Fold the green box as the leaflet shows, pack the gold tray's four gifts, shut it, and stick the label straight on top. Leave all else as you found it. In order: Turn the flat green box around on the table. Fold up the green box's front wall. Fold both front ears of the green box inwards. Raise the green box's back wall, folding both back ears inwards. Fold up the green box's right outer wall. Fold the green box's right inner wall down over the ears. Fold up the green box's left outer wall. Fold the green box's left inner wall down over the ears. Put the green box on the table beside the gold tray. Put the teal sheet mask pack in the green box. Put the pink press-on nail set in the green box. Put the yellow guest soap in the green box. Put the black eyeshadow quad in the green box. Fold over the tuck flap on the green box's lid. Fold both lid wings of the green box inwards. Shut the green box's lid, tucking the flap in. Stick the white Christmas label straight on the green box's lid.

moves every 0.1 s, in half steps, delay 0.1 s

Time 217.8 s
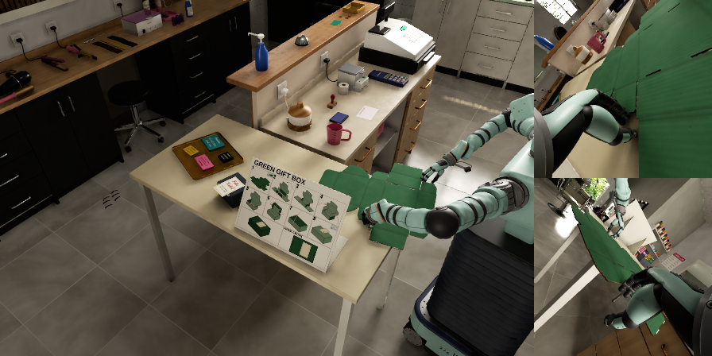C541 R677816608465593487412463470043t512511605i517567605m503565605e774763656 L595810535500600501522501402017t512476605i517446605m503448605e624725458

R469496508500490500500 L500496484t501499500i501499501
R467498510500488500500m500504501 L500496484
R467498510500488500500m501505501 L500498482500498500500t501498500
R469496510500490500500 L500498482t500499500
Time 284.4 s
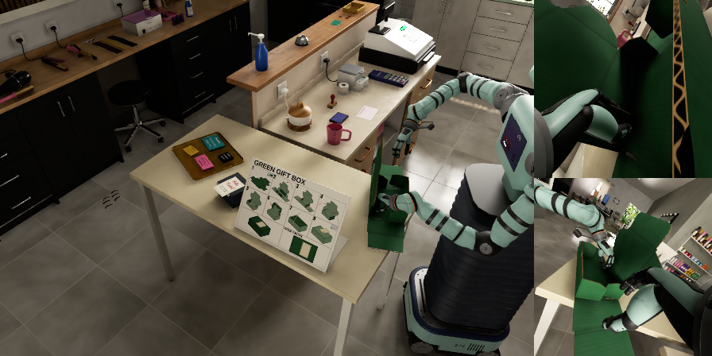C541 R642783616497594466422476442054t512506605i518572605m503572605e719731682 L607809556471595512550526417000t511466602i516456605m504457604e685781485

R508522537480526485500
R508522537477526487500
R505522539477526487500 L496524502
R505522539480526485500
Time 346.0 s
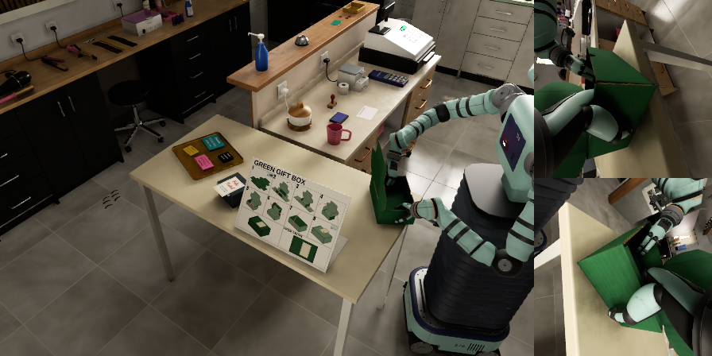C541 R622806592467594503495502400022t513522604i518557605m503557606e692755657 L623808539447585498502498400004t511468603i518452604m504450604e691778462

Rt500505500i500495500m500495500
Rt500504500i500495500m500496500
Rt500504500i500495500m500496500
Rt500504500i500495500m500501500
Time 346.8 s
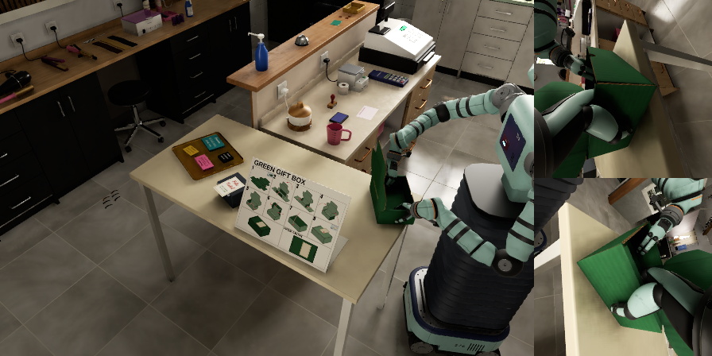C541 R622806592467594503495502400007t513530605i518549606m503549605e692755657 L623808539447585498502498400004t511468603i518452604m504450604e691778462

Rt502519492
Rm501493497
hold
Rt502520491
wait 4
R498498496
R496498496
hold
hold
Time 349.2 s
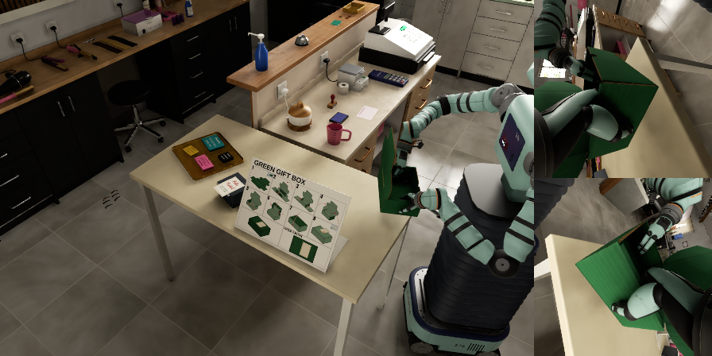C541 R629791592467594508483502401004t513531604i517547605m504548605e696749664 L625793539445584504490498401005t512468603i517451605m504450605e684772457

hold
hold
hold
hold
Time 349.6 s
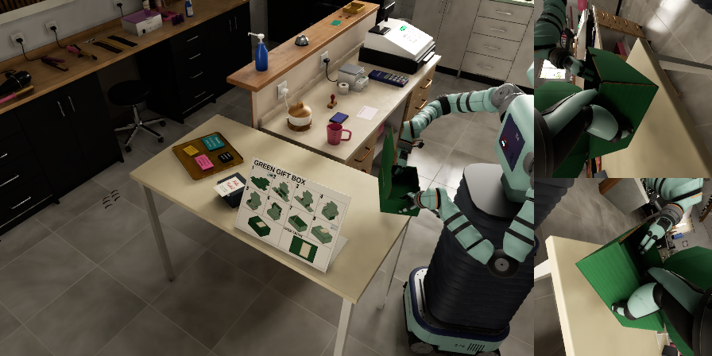C541 R630791592467594508483502401004t513531604i517547605m504548605e696749664 L625793539446584504490498401005t511468604i518451604m504450605e684771457

R504498498 L502498498
hold
R504498500 L502498498
hold
R502496500
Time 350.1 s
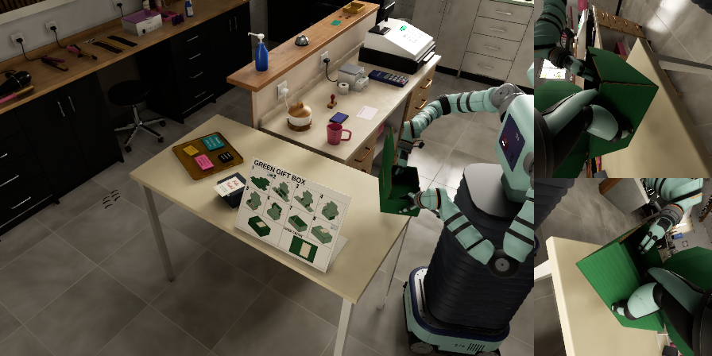C541 R630791592467594508483502401004t513531604i517548605m504548605e696749664 L625793539446584504490498401005t511468604i518451604m504450605e684771457

hold
B500501499
B500504498
B500509496
B500515494
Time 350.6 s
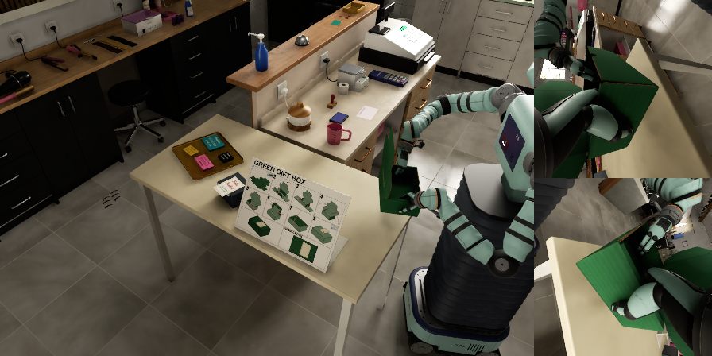C541 R630791592467594507483502402004t513531604i517548605m504548605e696749664 L625793539446584504489498401005t511468604i518451604m504450605e684771456

B500520491
B500524489
B501528488
B501533486
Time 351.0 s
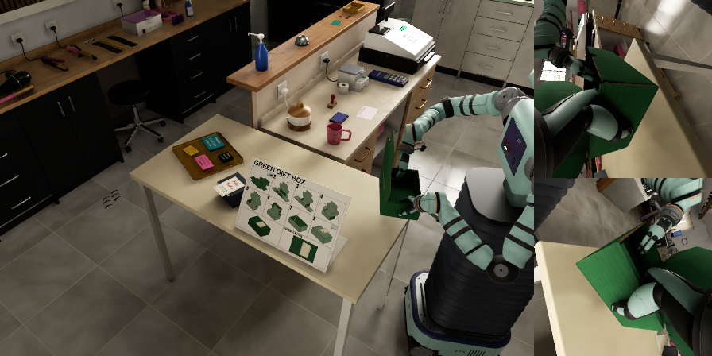C541 R630791586467594508480502402004t513531604i517548605m504548605e698749656 L623793534446584505487498401005t511468604i518451604m504450605e680771449

B501538483
B500542481
B500546480
Lt500488495 B501550478
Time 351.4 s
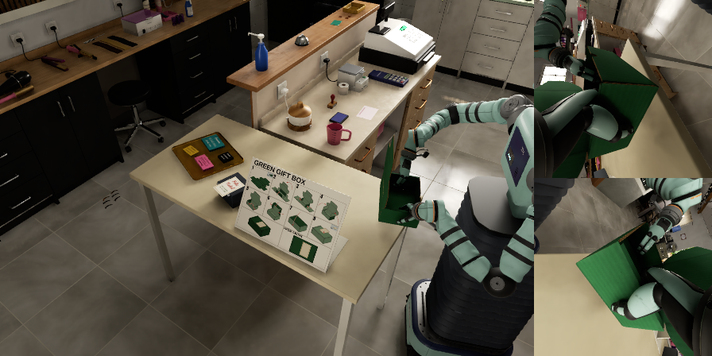C541 R629791575468594510475502403004t513531604i517548605m504548605e700749642 L619793524446584508482498402005t511468604i518451604m504450605e672771436

B502553477
B501557475
B501560474
B502562472
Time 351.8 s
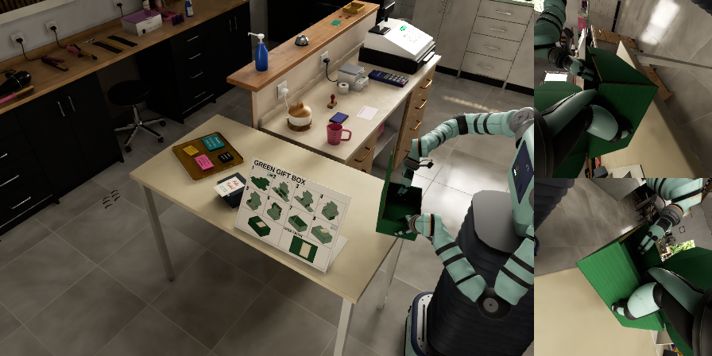C541 R627791560469594512469502405004t513531604i517548605m504548605e703749621 L614793508447584512475498403005t511468603i518451604m504450605e660771418

B502565471
B502567470
Ri499486494m500494498 B502569470
B502571469
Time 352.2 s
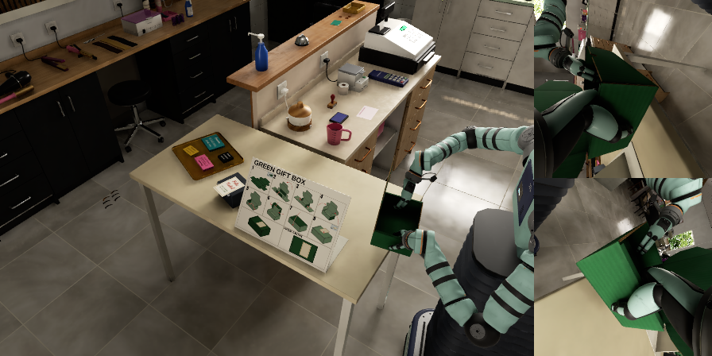C541 R622791541470594515460502408004t513531604i517548605m504548605e704749596 L605793491448584517467498406005t511468603i518451604m504450605e643771397

B502572468
B502573468
B502574468
B502574467
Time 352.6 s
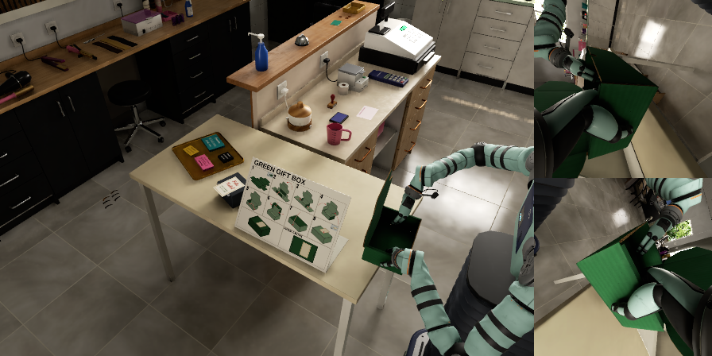C541 R615791518472594518451502413004t513531604i516548605m504548605e701749560 L592793470450584522456498410005t511468603i518451604m504450605e616771370

B502574467
B502573468
B502572468
B502572468
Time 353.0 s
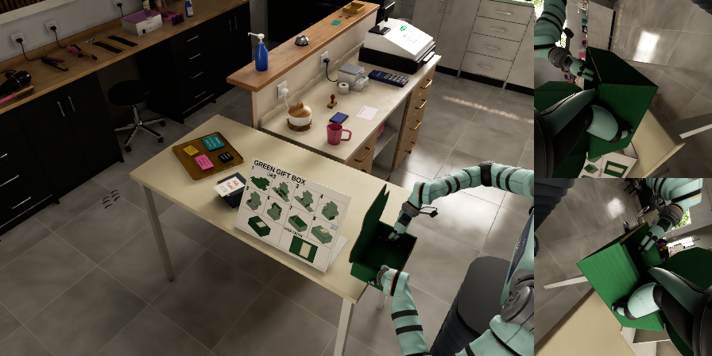C541 R607791500473594521443502418004t513531604i516548605m504548605e697749538 L580793455452584527449498414005t511468603i518451604m504450605e599771355

B502571469
B502569470
B502567471
B502564472
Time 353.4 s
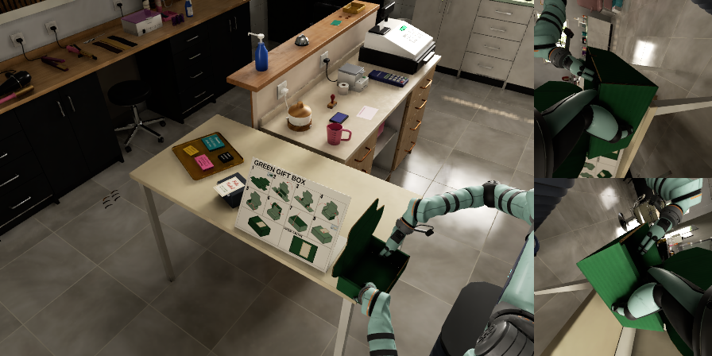C541 R596791482475594523435502424004t513531604i516548605m504548605e690749511 L565793439455584531441498420005t511468603i518451604m504450605e574771338

B502561472
B501558474
B501556476
B501553477
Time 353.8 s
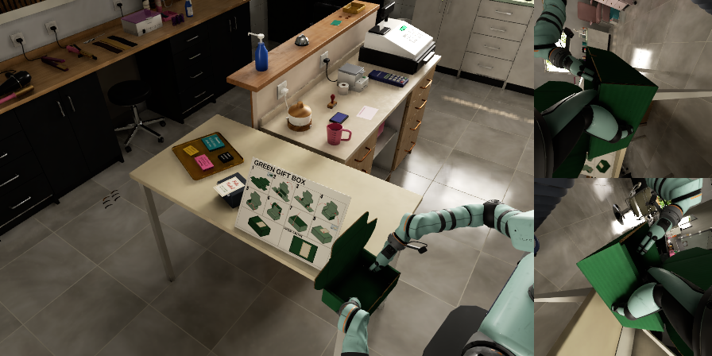C541 R586791467478594525429502429004t513531604i516548605m504548605e682749488 L551793427458584535434498425005t511468603i518451604m504450605e552771325

B501549478
B501545480
B501541482
B501537484
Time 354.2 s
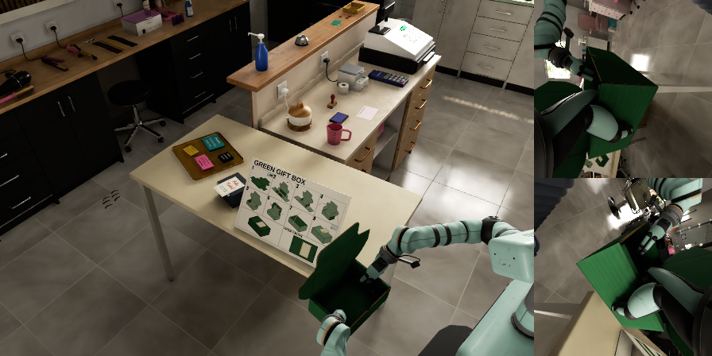C541 R576791455479594527425502434004t513531604i516548605m504548605e673749470 L539793417461584538429498429005t511468603i518451604m504450605e533771316

B501532486
B500527488
B500523490
B500518492
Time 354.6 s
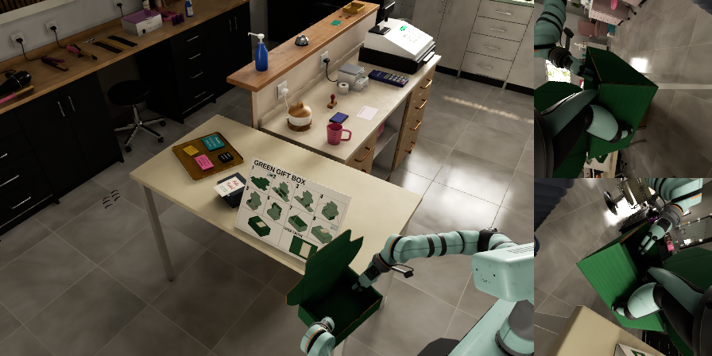C541 R569791448481594528422502438004t513531604i516548605m504548605e667749458 L530793412462584539426498433005t511468603i518451604m504450605e520771311

B500513494
B500508496
B500504498
B501502499
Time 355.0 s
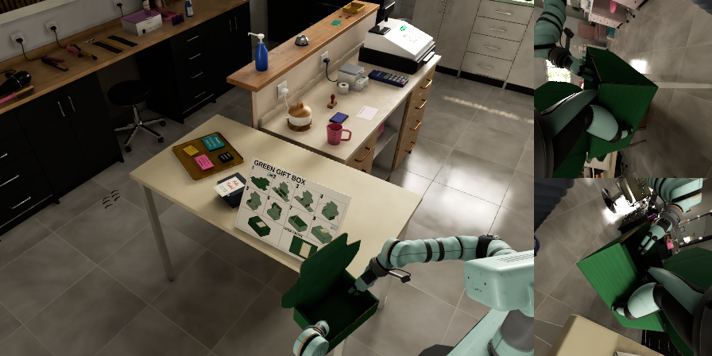C541 R567791445481594528421502439004t513531604i516548605m504548605e665749453 L527793410463584540425498434005t511468603i518451604m504450605e515771309

B503503499
B505506497
B507510495
B510513494
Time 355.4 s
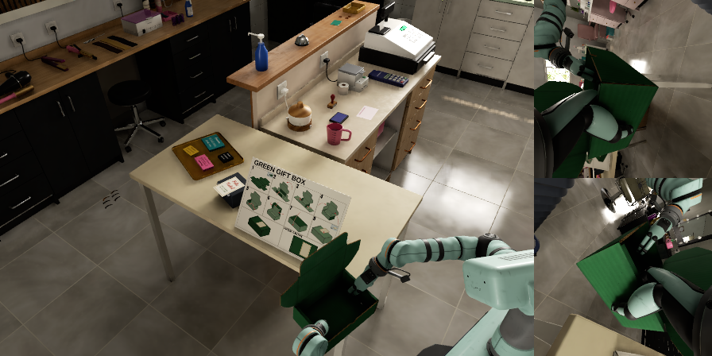C541 R566791445481594528420502440004t513531604i516548605m504548605e663749453 L526793411463584540424498435005t511468603i518451604m504450605e512771310

B512516493
B514519492
B517521490
B519524489
